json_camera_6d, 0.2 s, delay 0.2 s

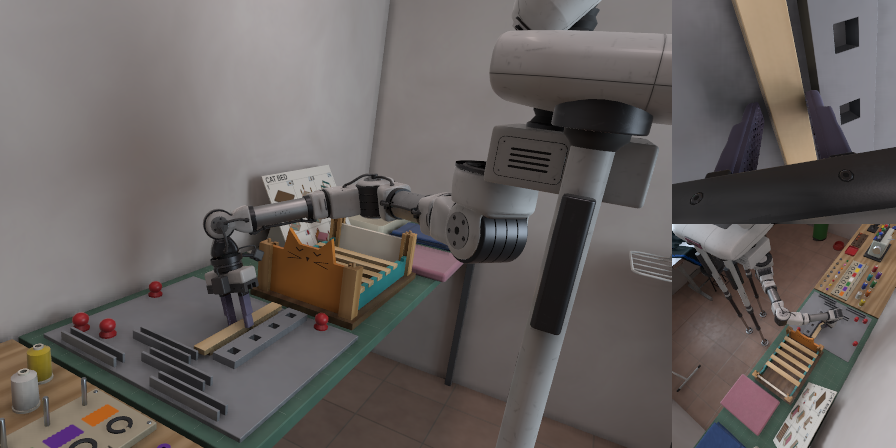R -214 218 1084, 19 98 11, 86 -11 -50, 37. Base. Camera 1318, 10 -96 -27
{"arm": {"position": [-0.214, 0.218, 1.084], "rotation": [0.479, -0.192, 0.857, 0.858, -0.107, -0.503], "gripper": 0.037}, "base": [0.000, 0.000, 0.000]}

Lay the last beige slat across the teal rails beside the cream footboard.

{"arm": {"position": [-0.213, 0.222, 1.083], "rotation": [0.479, -0.197, 0.855, 0.877, 0.087, -0.472], "gripper": 0.037}, "base": [0.000, 0.000, 0.000]}
